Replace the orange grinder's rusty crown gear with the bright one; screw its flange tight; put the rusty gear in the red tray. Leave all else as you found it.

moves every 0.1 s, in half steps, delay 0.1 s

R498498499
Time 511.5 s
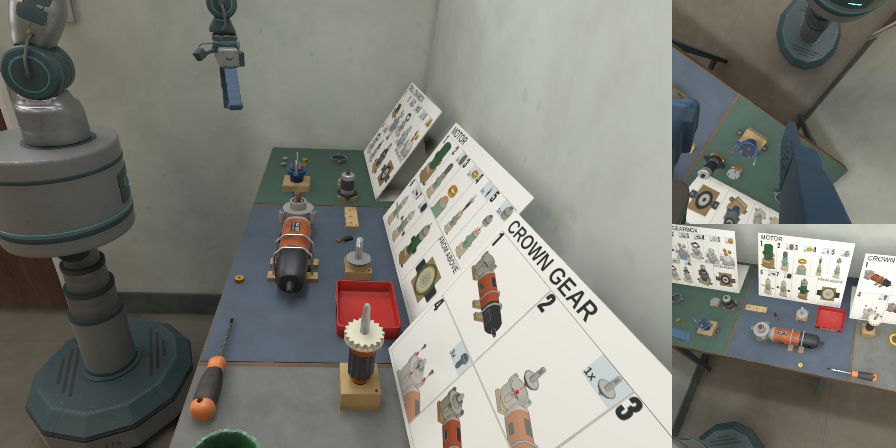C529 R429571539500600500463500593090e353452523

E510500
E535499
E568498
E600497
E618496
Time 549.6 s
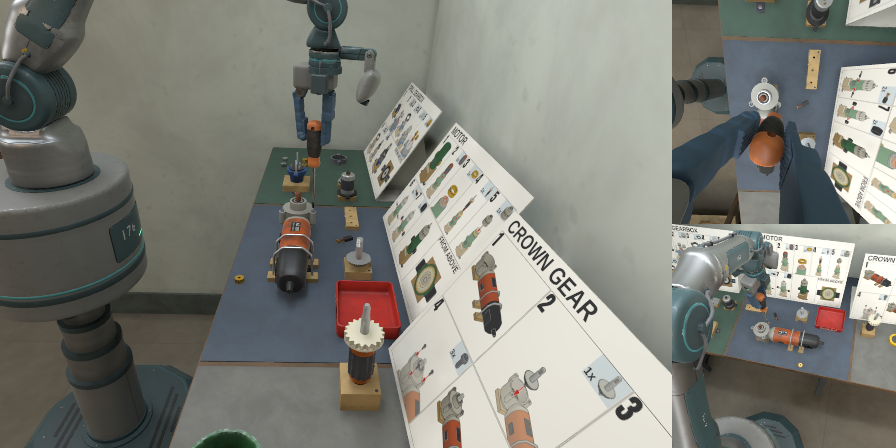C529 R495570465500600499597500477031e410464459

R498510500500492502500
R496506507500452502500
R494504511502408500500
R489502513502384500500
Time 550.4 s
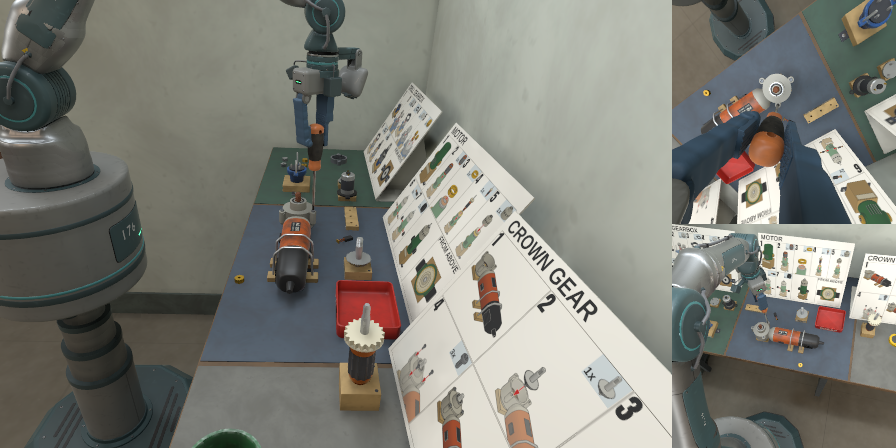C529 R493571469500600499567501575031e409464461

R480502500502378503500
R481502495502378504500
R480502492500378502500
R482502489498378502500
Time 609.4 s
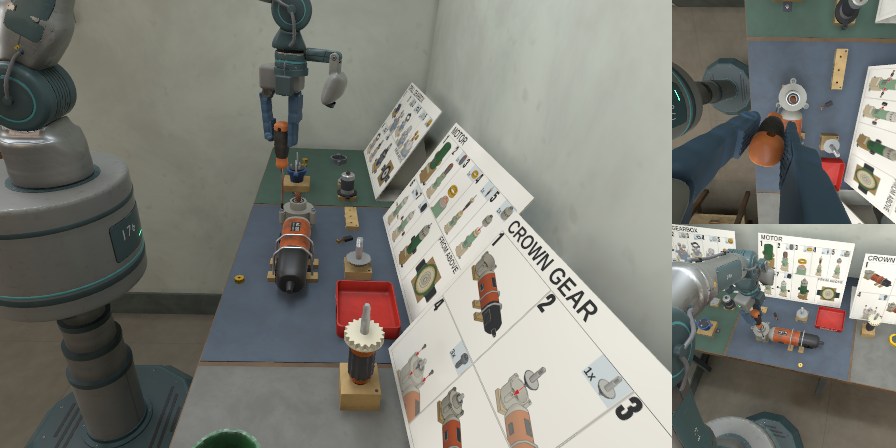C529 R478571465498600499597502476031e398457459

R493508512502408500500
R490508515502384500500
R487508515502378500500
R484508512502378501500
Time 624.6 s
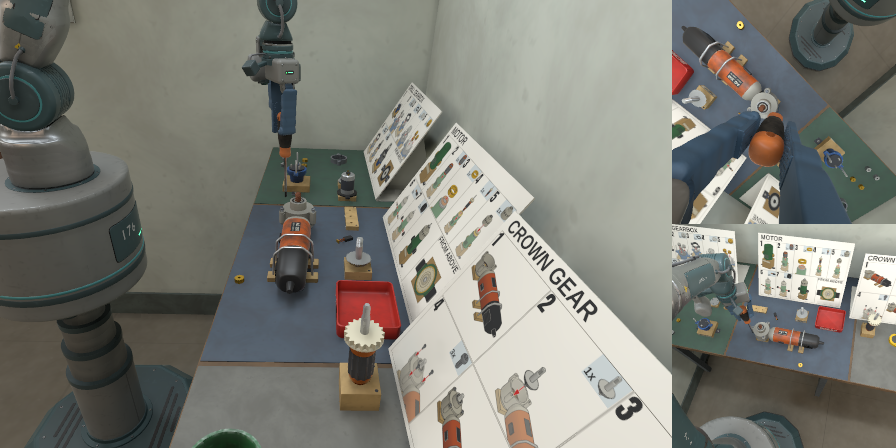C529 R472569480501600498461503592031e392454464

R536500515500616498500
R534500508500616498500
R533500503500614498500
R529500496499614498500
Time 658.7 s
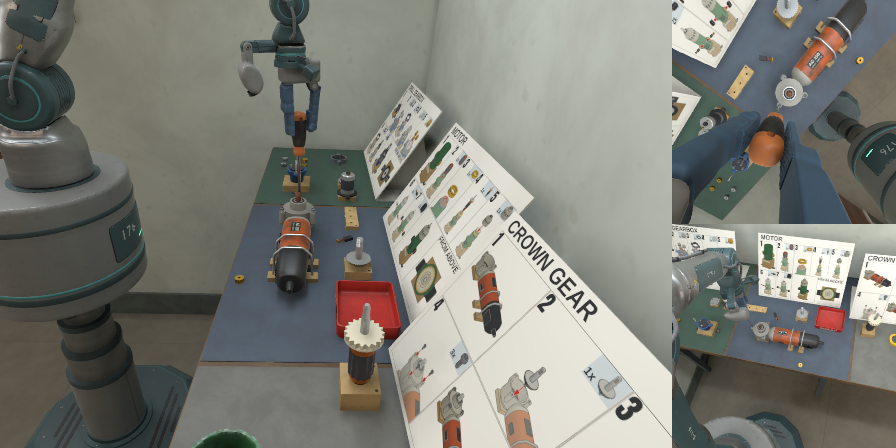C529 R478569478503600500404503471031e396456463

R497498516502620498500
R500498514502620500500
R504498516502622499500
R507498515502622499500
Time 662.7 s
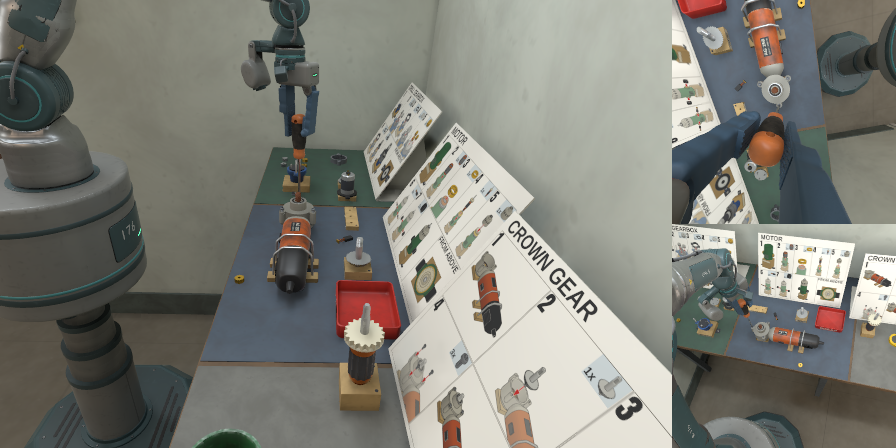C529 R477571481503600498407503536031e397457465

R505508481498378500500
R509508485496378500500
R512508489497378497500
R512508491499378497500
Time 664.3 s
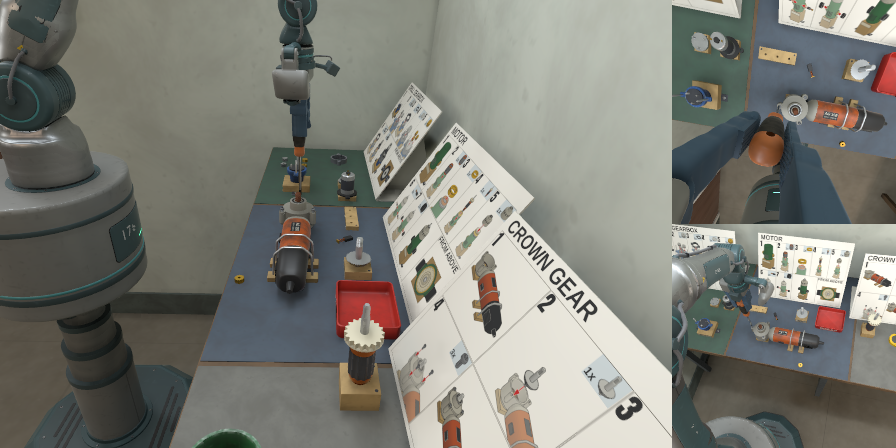C529 R482569476503600503491503400031e399457462

R484452501493512495500
R472446497487524491500
R456456487482536486500
R445476477478544481500
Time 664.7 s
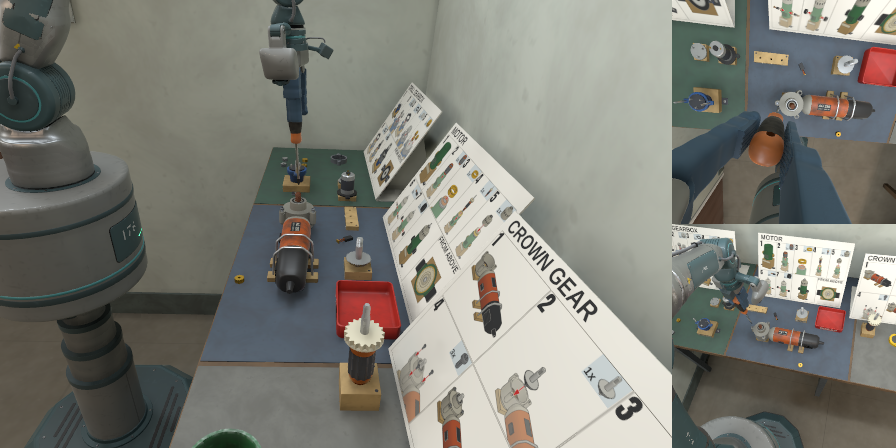C529 R479560476508600496480498402031e392454462

R441494471474548480500
R441502469474550479500
R445508469474552481500
R450512470475552479500
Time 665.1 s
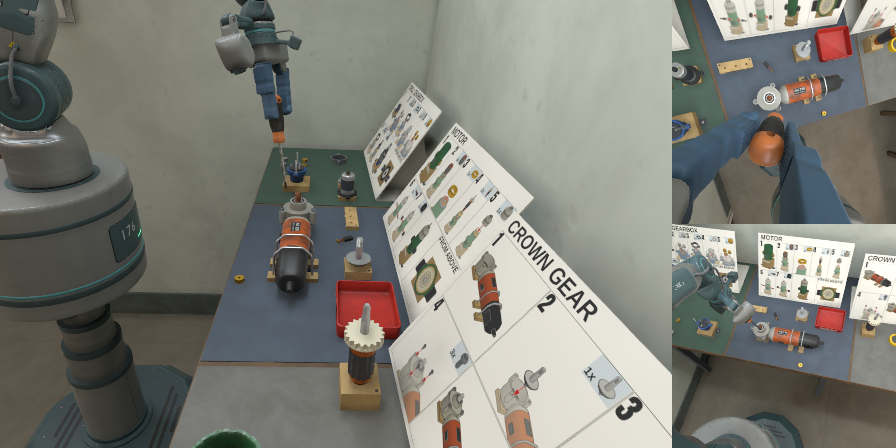C529 R467559470518595475446488416031e379450463

R456522473475550480500
R464534480474550480500
R476556492474552481500
R487576502473552479500
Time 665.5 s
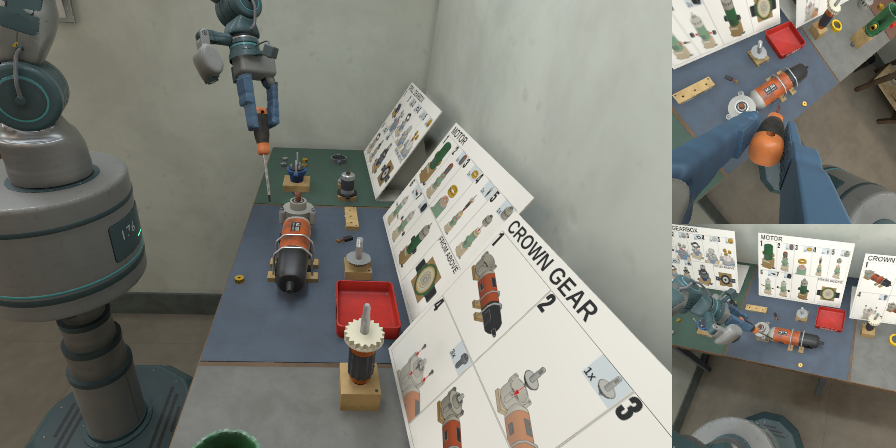C529 R459567466517584449416485448031e382451469

R496590509476550479500
R498594511478546479500
R497592505482538482500
R493584497488528487500
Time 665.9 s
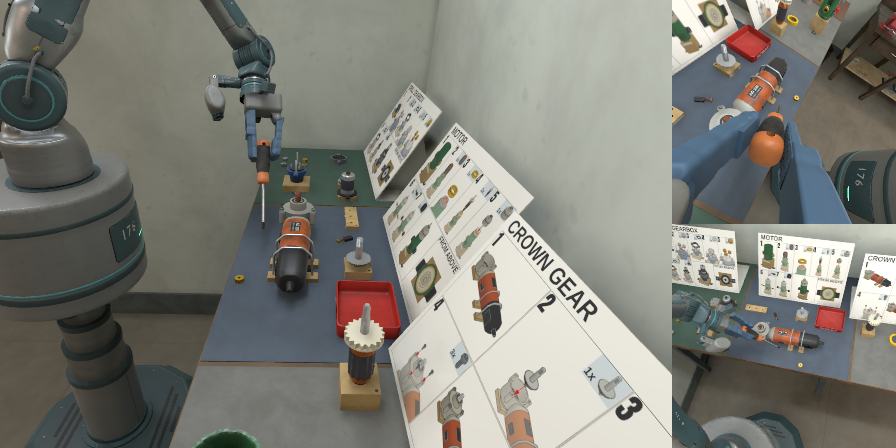C529 R459587468508573432402492481031e403465484

R487568494493514494500
R482556496498506498500
R483546505498502500500
R487542514496500501500
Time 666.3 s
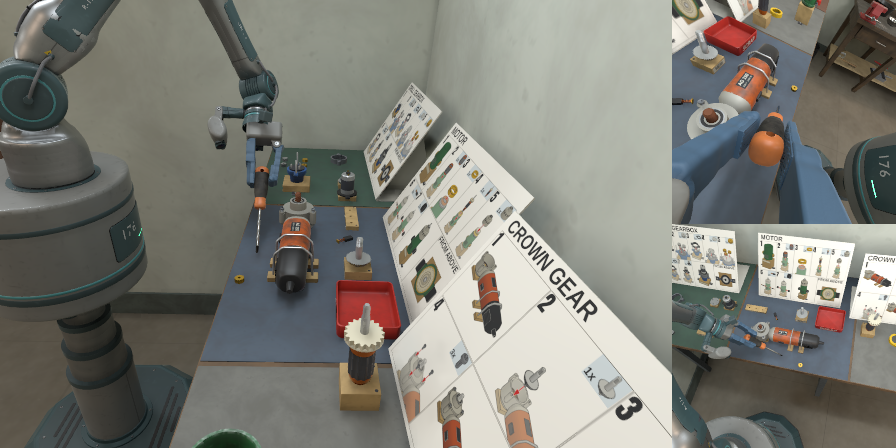C529 R456600468505570428401494488031e412473490

R492540523494498501500
R495542527493498503500
R497546524495498503500
R498548520498498502500
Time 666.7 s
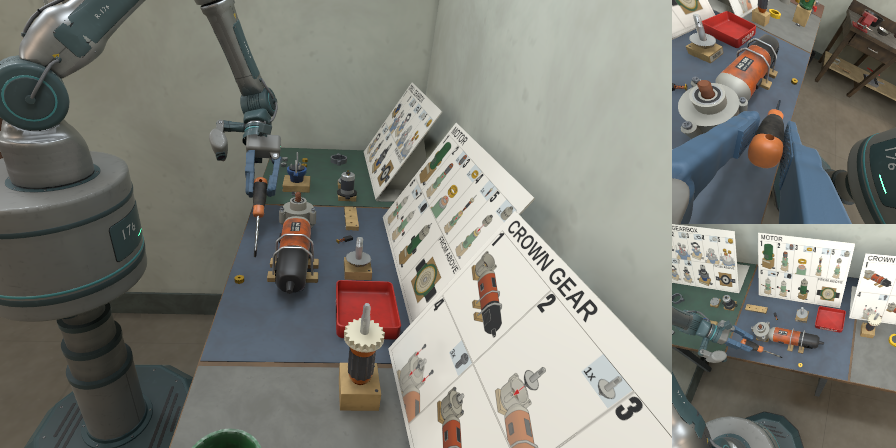C529 R455608473504563423401491488031e417483499

R496548518498498501500
R496546518496498501500
R497546514495498503500
R498546510495498503500
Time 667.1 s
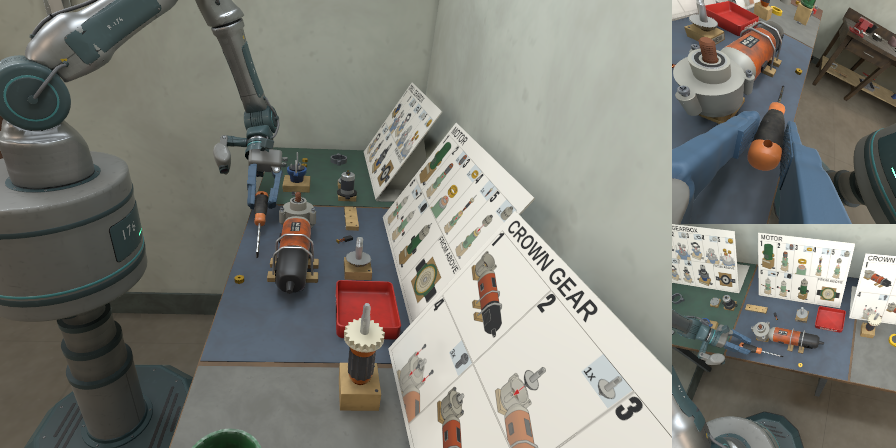C529 R455616477504560420401490488031e420490504

R498538506496498501500
R499530504
R499518502502498501500
R500510500
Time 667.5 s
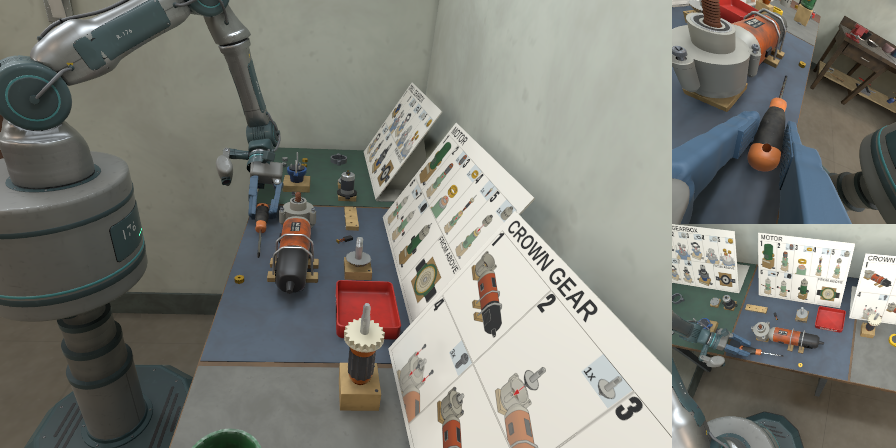C529 R454624478503556417401489488031e423500510

hold
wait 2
R499500498504498501513
hold
hold
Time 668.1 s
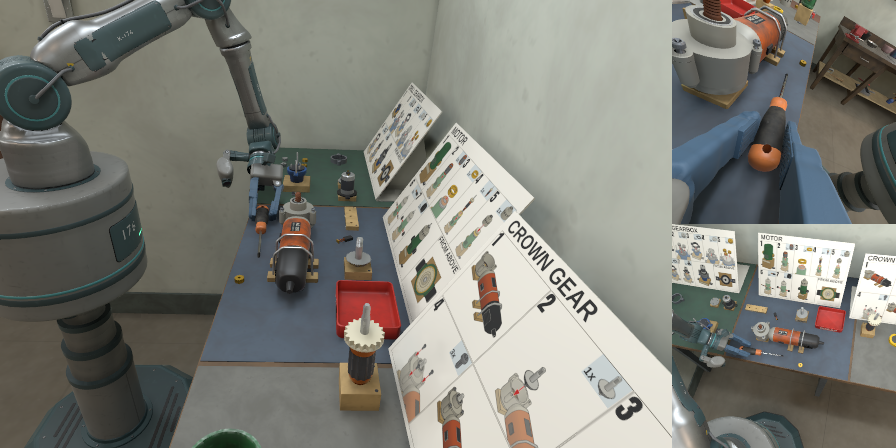C529 R454625478503556417401488488031e424501510

R499498497
hold
hold
R496496499
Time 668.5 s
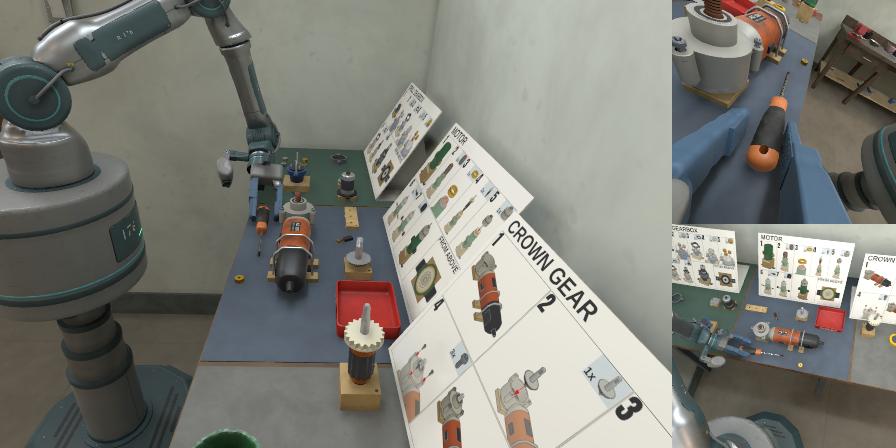C529 R455625478504557418401488487044e424500510

R494494498
R494482500
R494464505
R496446507
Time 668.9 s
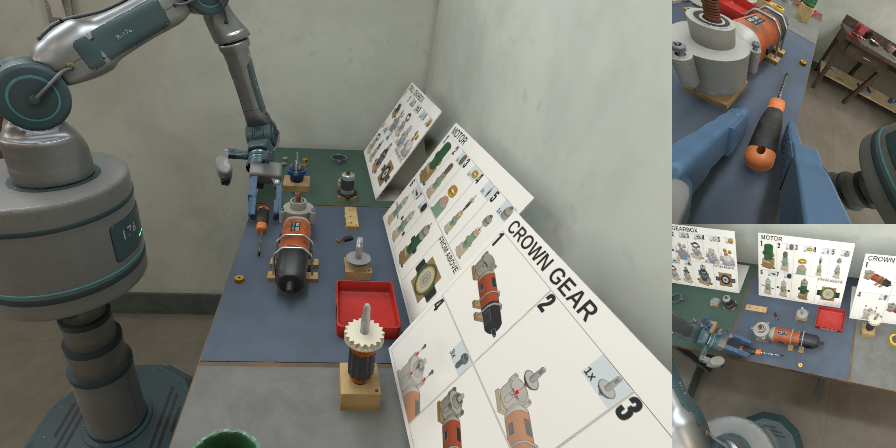C529 R454623479504557418401488487044e423499510

R495434509
R498440508
R498460506
R498480499498502499500
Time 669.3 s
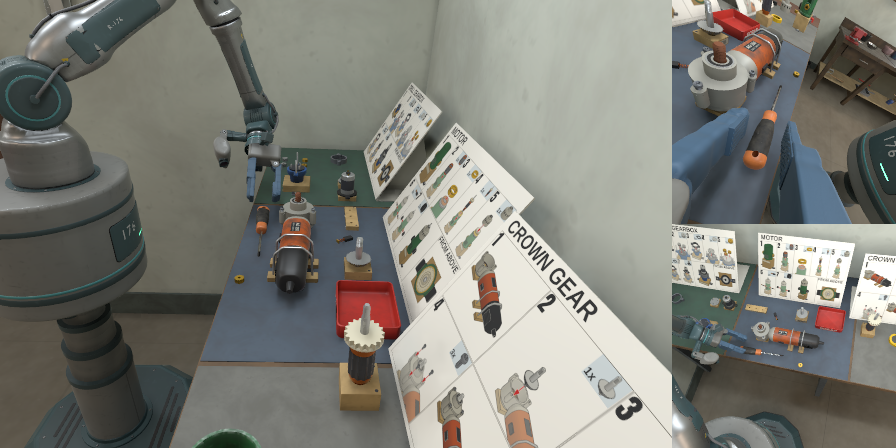C529 R454611481504557418402488487044e417489507

hold
R499496498
hold
hold
R504494495502494501509
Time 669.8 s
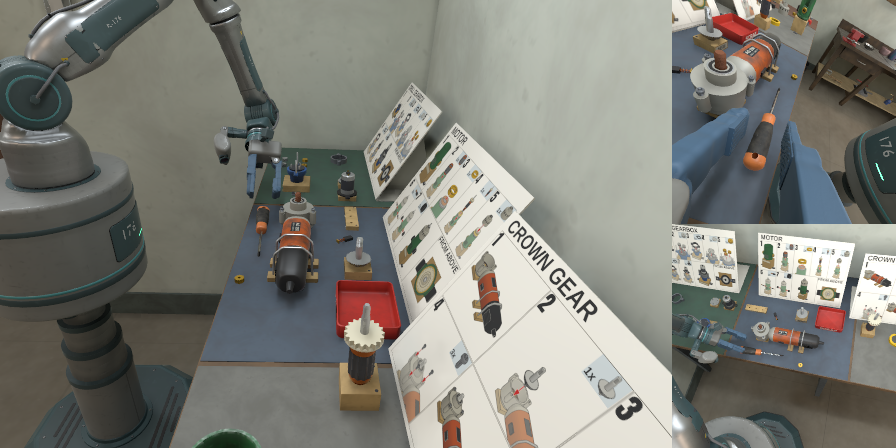C529 R454610481503557418401488488044e417489507

R511490491504486501500
R524484483505472504500
R536478477505460504500
R547472472507450505500
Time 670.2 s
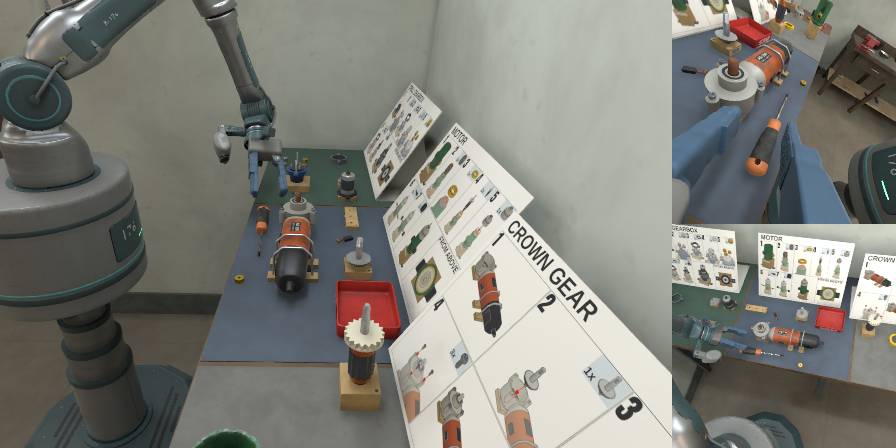C529 R459607478517559421405487470053e415484503

R553468469509444505500
R557466468510442507500
R555468470511440506500
R552470473511442506500
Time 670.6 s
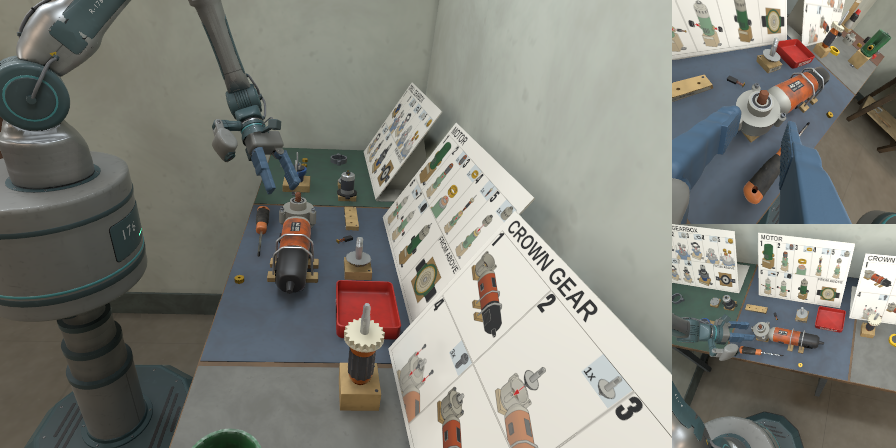C529 R469602473540564435422486439053e411475495

R544474475509448505500
R533482480507460503500
R522490486504472503500
R513496494503484501500
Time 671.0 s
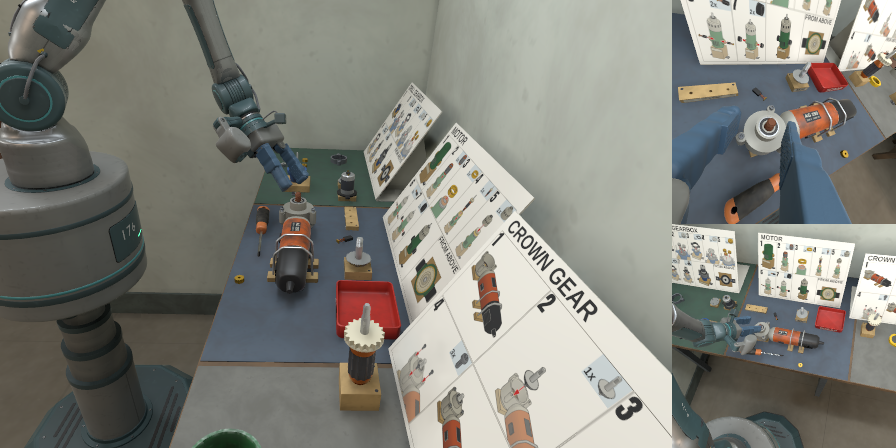C529 R477598468556569455447488416053e407466482

R505498496
R501500497500498500500
R499498498
hold
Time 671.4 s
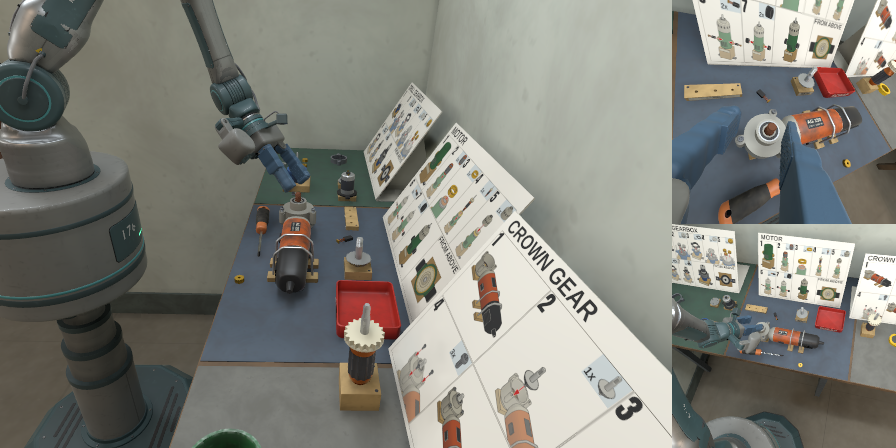C529 R479598468558570458452488413053e407466479

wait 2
R500502496
R505508491
R509516486502500499500
R512522482
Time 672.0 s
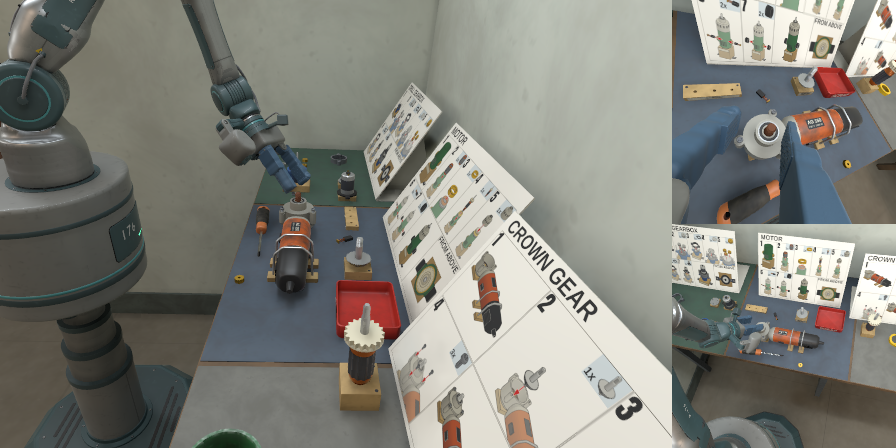C529 R479599467558570458452488413053e408466479

R512526482
R512526487
R508520493
R504514498
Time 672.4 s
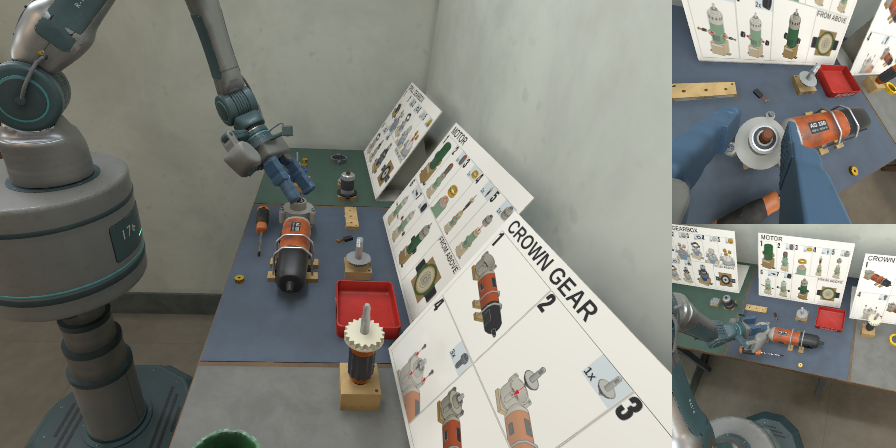C529 R483604464558570458452488413053e414470479

R500508500
R500502500
hold
R499498498500498500460
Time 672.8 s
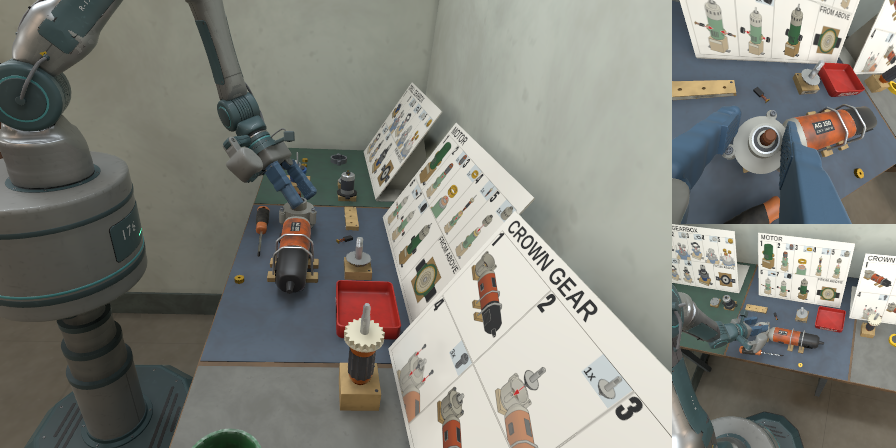C529 R483607464558570458452488413053e416472479

R499500498500498500460
R497498499502500499460
R497498499
R497498499500500500462
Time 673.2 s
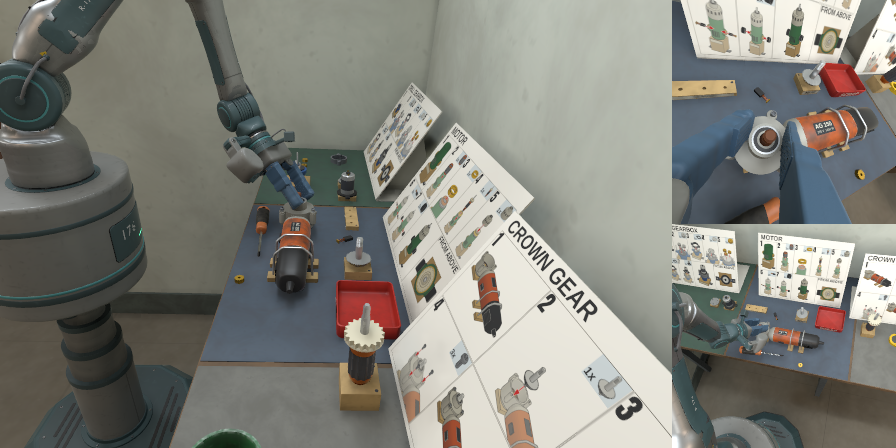C529 R483607464558570459452489413038e416472479

hold
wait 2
R499496498
R497492499
R497486499
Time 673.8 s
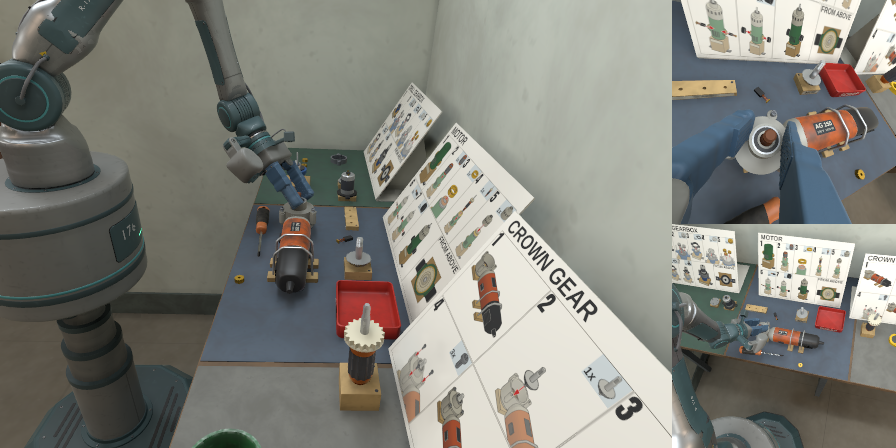C529 R483607464558570459452488413037e416472479

R497480499
R499470498
R499462498
R497458499
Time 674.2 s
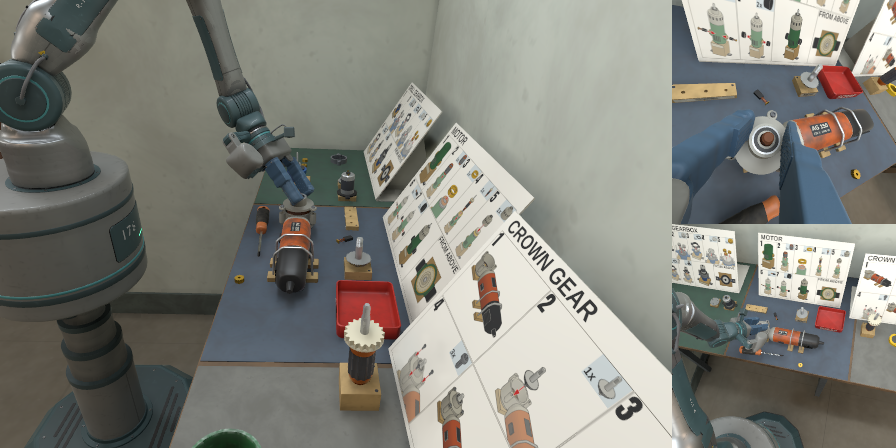C529 R483603464558570459453488413037e413470478

R497456499
R498456501
R498460505
R499468520
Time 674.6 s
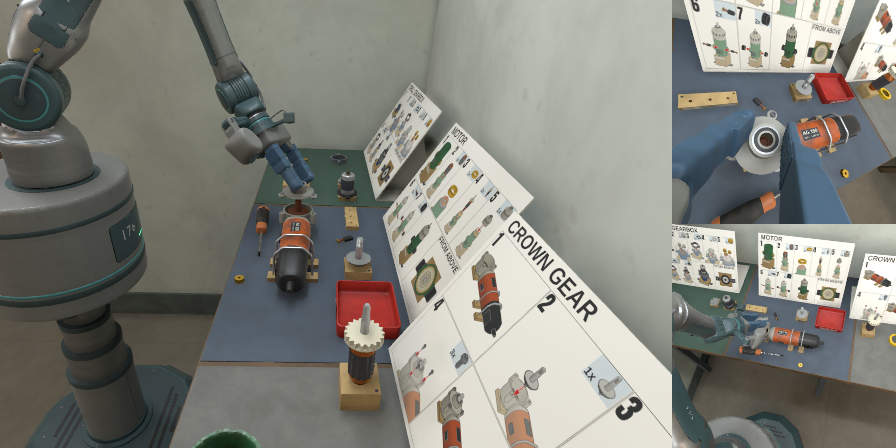C529 R483595464558570459453488413037e407464476

R501476536
R505486554
R505494567
R506498573
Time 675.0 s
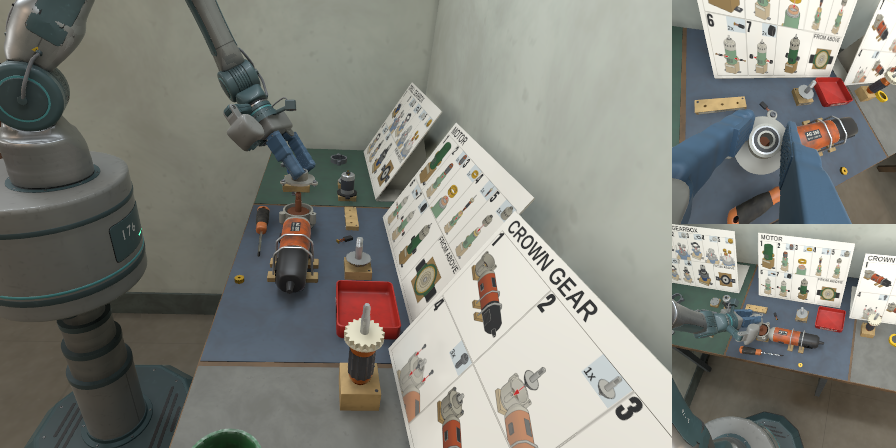C529 R484590473558570459452488413037e403463480

R506498573
R504504565
R503516555
R501534536
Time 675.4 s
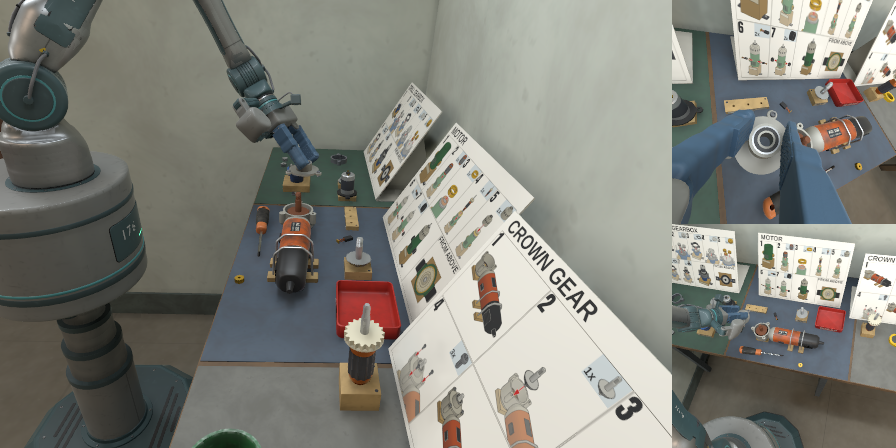C529 R485591486558570459452488413037e404466486

R500550517
R500564504
R497570499
R497572499
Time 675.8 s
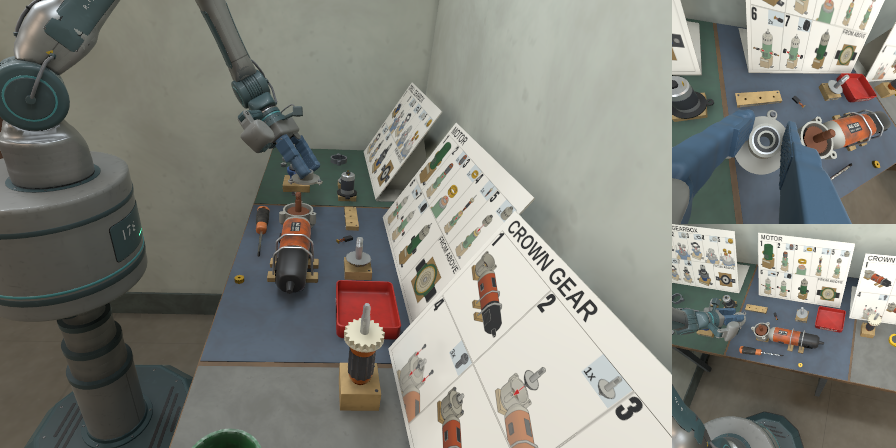C529 R486601491558570459452488413037e409473493

R497570499
R497562499
R497552497
R497538497
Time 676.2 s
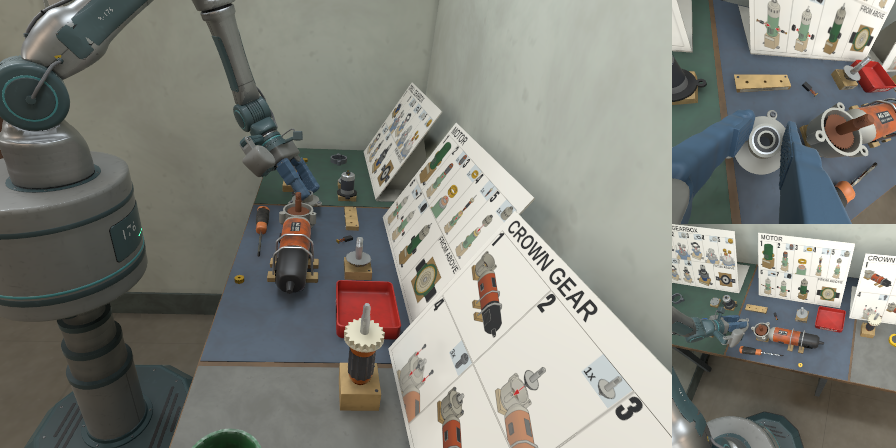C529 R486617491558570459452488413037e419485499

R497524497
R497512499
R497504499
hold
